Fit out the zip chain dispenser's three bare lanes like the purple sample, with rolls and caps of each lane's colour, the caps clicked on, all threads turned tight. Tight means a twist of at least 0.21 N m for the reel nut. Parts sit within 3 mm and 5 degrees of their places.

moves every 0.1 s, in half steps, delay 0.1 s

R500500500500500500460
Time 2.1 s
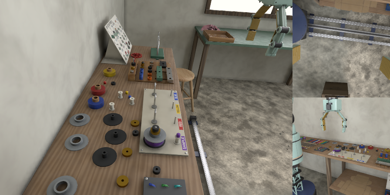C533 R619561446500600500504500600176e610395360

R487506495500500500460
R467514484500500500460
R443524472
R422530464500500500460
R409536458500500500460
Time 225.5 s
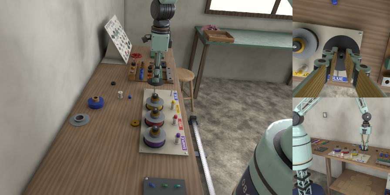C533 R522622488500600500504500600019e548435436

R500512500
R500512500
R500512500
R500512500
R500512500
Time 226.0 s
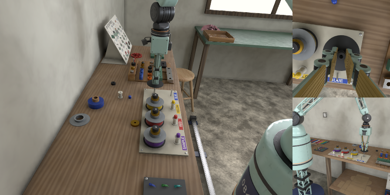C533 R521626488500600500504500600019e547438438

R500512500
R500512500
R502510499
R500510500
R500512500
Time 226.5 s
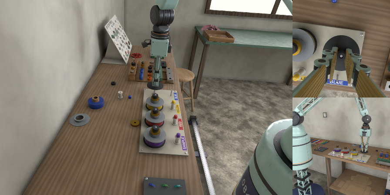C533 R522629488500600500504500600019e546440440

hold
R500502500
hold
hold
R500520500
R500542500
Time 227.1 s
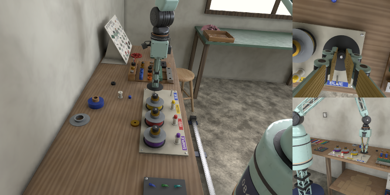C533 R522630488500600500504500600019e546441441

R500552500
R500542500
R500528500
R500520500
R500508500
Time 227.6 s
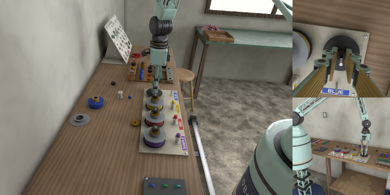C533 R521641488500600500504500600019e543449445

R500502500
hold
hold
R500500500500500500515
hold
hold
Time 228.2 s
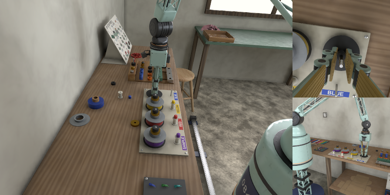C533 R522642488500600500504500600019e543449445

hold
hold
hold
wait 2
R500478500
R498452501
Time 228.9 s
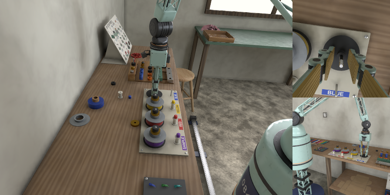C533 R522640488500600500504500600034e544448445

R493420499
R484408494500500500515
R461408486
R438422476
R418444470
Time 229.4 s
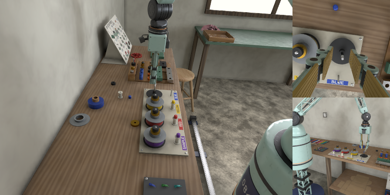C533 R514618486499600501504499600049e544432432

R407462465
R400478464
R397490463
R398500465
R399506462
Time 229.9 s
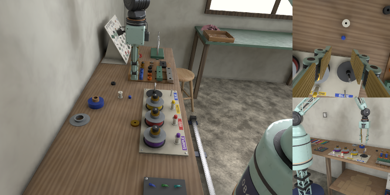C533 R488612476501600501504499600049e530432421

R399514462
R400518464
R400528464
R403532465
R410540467
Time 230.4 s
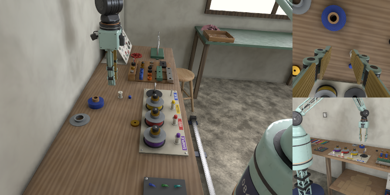C533 R462618467501600500504500600049e512440415

R416546471
R431552475
R449550482
R472542490
R490530496
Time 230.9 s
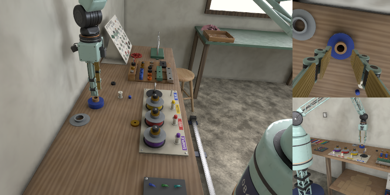C533 R446630461501600500504500600049e500452413

R498516501
hold
hold
hold
R500518500
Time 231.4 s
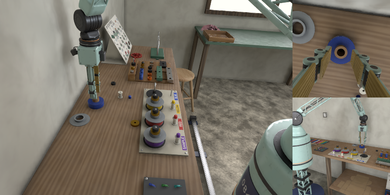C533 R445632461500600500504500600049e499453414

R500536500
R500540500
R502528499
R502510499500500500500
R500504500
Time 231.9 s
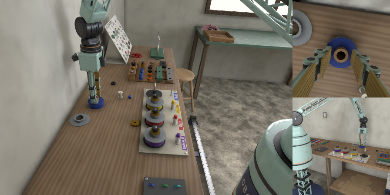C533 R445639461500600500504500600049e497458416

R500500500500500500476
hold
hold
hold
hold
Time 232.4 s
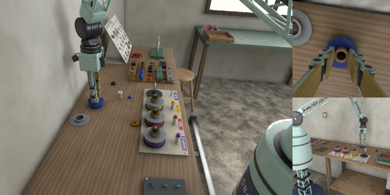C533 R445639461500600500504500600032e497458416

hold
hold
R500500500500500500490
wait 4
R508478503
R521456508
R546436517
R569436525
R587440531
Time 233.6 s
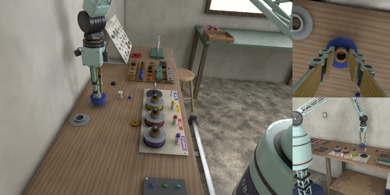C533 R452630463499600501504499600032e506448416

R592446533
R593456535
R595460536
R598464537
R603468537
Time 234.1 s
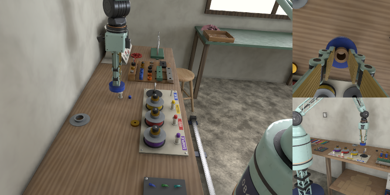C533 R477617472498600500504500600032e524435420

R603472537
R603476537
R601482540
R603490537
R598502537
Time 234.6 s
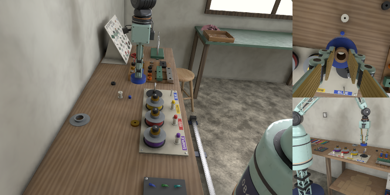C533 R504610482498600500504500600032e543428426

R590512533
R567532524
R539550514
R516564506
R503568503
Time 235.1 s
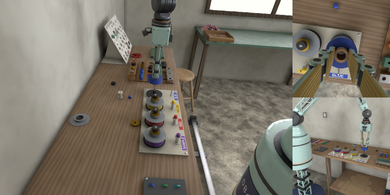C533 R522618488499600499504501600032e549434435

R498554501
R498534501
R499514498
hold
R500500500
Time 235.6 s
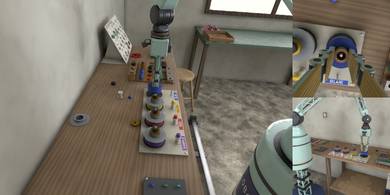C533 R522628488500600500504500600032e546439439

hold
hold
R500500500
R500502500
R500506500
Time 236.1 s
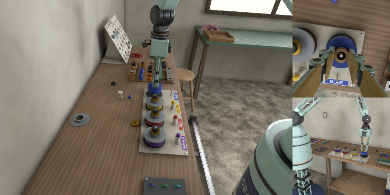C533 R522628488500600500504500600032e546439439

R500510500
R500512500
R500512500
R500510500
R500512500
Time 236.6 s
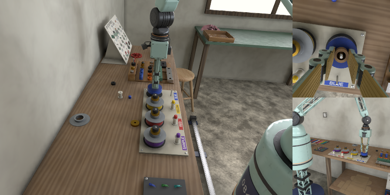C533 R522631488500600500504500600032e546442441

R500512500
R500512500
R500510500
R500510500
hold
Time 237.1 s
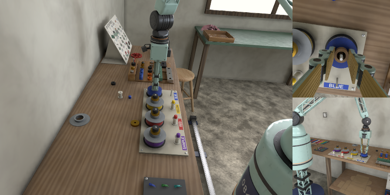C533 R522634488500600500504500600032e545444442

R500502500
hold
hold
R500500500500500500514
hold
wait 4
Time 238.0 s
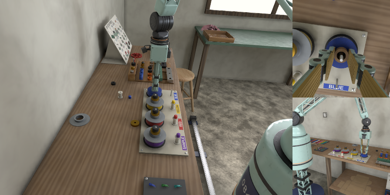C533 R522635488500600500504500600032e545444442

hold
hold
hold
hold
R499476498
R494450496500500500514
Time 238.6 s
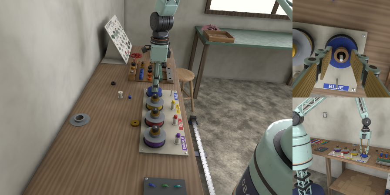C533 R522634488500600500504500600047e545443442

R475432482
R451438466
R428450452
R415462443
R408478437
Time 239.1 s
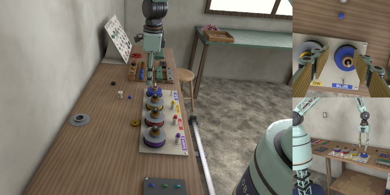C533 R508619479500600501504499600061e539432428

R405486436
R405494436
R404500437
R404504437
R404506438
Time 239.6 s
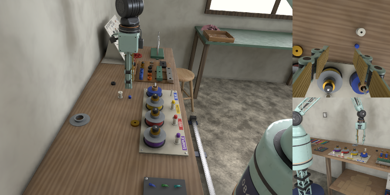C533 R482617462501600501504499600061e523432415

R406508438
R406512438
R406518438
R406522438
R406526438
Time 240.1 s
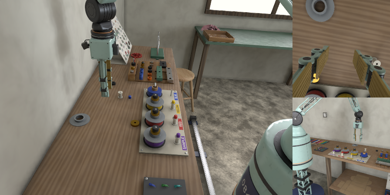C533 R457621445502600501504499600061e506437404

R410530441
R412540442
R416546446
R436554457
R458558472
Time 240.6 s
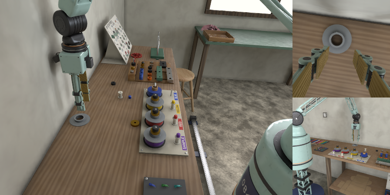C533 R436631431502600501504499600061e490448396

R480548489
R495534498
R501516502
hold
hold
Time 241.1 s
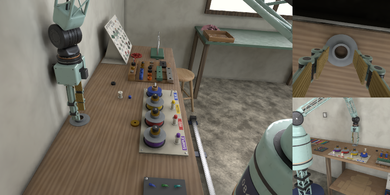C533 R433639429500600500504500600061e486454396

hold
R500518500
R500532500
R500534500
R500520500
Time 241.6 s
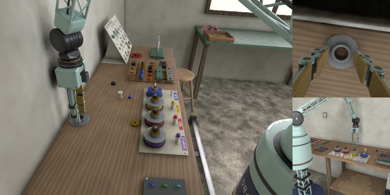C533 R433644429500600500504500600061e484458398

R500508500
hold
hold
R500500500500500500477
hold
hold
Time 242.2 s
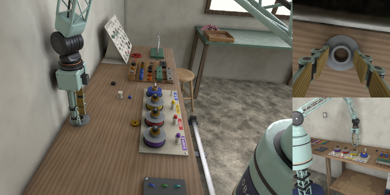C533 R433645429500600500504500600061e484459398

hold
hold
hold
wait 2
R509480507
R521456515
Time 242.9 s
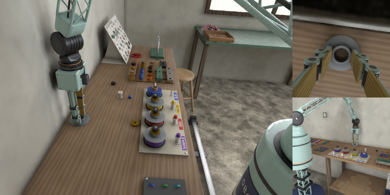C533 R433644429500600500504500600046e485457398

R546438531
R566438544
R579444553
R584450555
R585456557
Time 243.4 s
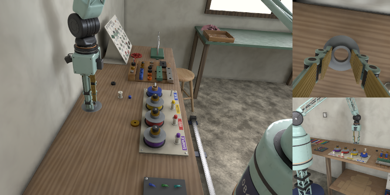C533 R451629441498600500504500600046e500443404

R586460559
R589464560
R590468559
R590470559
R591472561
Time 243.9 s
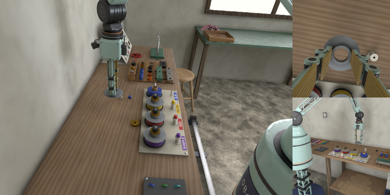C533 R474619456498600500504500600046e518433413

R591476561
R591480561
R592484563
R592490563
R592498563
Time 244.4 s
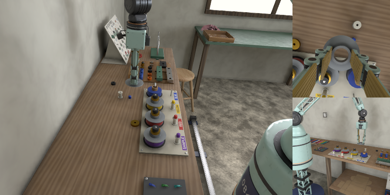C533 R498614473499600499504501600046e535429423

R594504562
R590520559
R582534554
R556552539
R532558524
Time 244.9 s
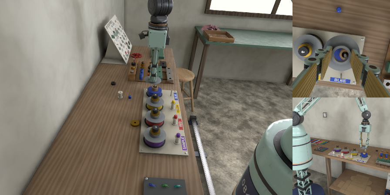C533 R520620487499600498504502600046e548434435

R513552510
R503534503
R497516499
R497506499
hold
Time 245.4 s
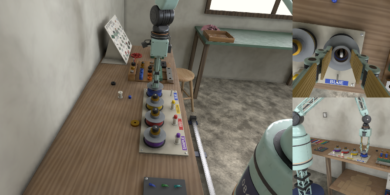C533 R522628488500600500504500600046e546439439

hold
hold
R500502500
R500506500
R498510501
R498510501
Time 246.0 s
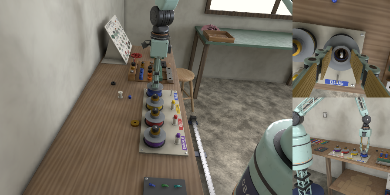C533 R521630488500600500504500600046e546440440

R500510500
R500512500
R500512500
R500512500
R502512499
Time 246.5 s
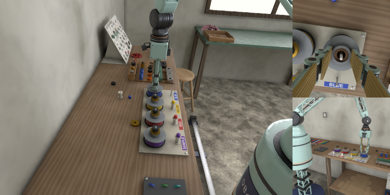C533 R521632488500600500504500600046e545442441

R500512500
R500508500
hold
hold
R500500500500500500513
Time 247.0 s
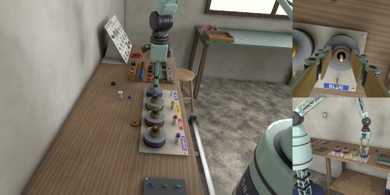C533 R521634488500600500504500600046e545444442

hold
hold
hold
hold
hold
R500478500
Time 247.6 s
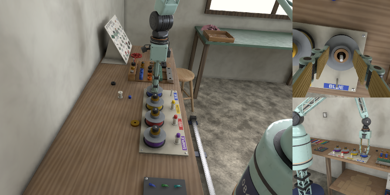C533 R521634488500600500504500600059e545444442

R498454496500500500495
R493438479
R485442459
R474458433
R466476415
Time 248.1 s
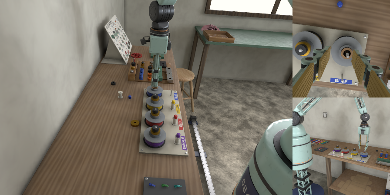C533 R518621480500600501504499600054e545432432

R461498403
R462510401
R462522401
R460528402
R463532403
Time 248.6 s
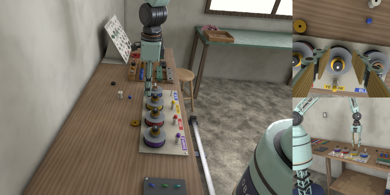C533 R508624454500600501504499600054e533429420

R465536406
R465540408
R466544415
R473542427
R479538441
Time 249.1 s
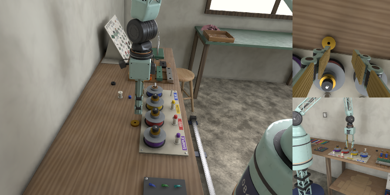C533 R499634431500600501504499600054e517434413

R486530462
R491522480
R499512492
hold
R500500500
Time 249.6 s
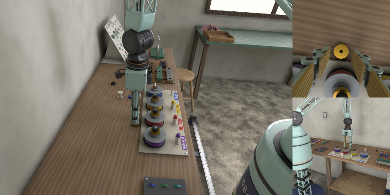C533 R497639426500600500504500600054e512438412

hold
R498504501
R500518500
R500534500
R500534500
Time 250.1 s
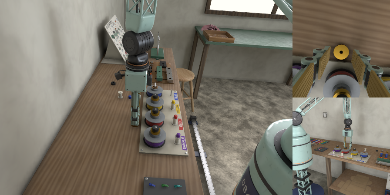C533 R497643426500600500504500600054e510441414

R500524500
R500512500
hold
hold
R500498500501500502476
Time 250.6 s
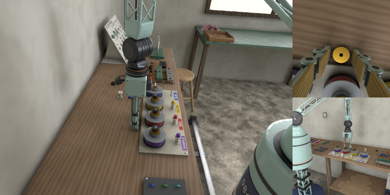C533 R497646426500600500504500600054e508444415

hold
R500500500500500500500
hold
hold
hold
hold
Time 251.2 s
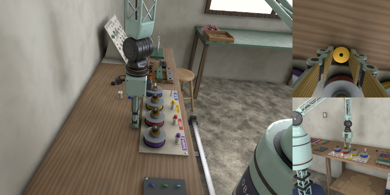C533 R497646426500600500504500600039e508444415

hold
R502476504
R505450513
R517430541
R526430567
R535438587
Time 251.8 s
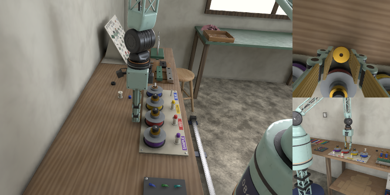C533 R499635431499600501504499600039e519434414

R538446595
R538458601
R542462604
R542470604
R543474606
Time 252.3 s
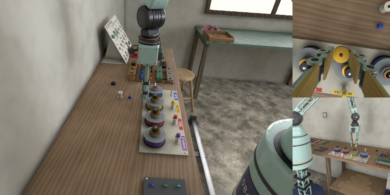C533 R509622457499600498504502600039e537428423

R541482607
R540490605
R537502593
R532510576
R518518549
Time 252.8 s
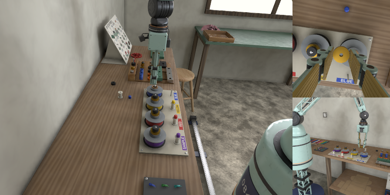C533 R520619483499600498504502600039e548433434

R510522524
R504516509
R501506502
hold
hold
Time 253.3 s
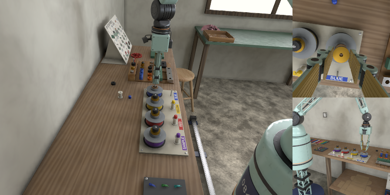C533 R522622488500600500504500600039e548435436

hold
R498502501
R498504501
R500506500
R500508500
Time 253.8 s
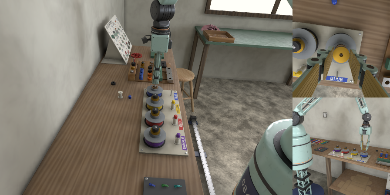C533 R522623489500600500504500600039e548436437

R500510500
R500512500
R500512500
R500512500
R500512500
